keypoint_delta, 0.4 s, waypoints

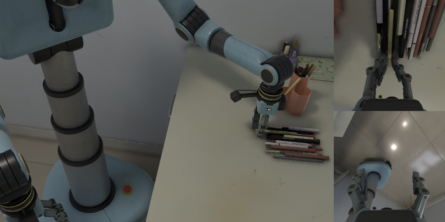R -283 731 360, 0 100 0, -82 0 -57, 104. L 285 785 726, 0 100 1, -13 1 -99, 14. Camera 1550, 0 70 72, 100 0 0

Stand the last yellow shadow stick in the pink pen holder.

R500500500 L501502500501500508499500494
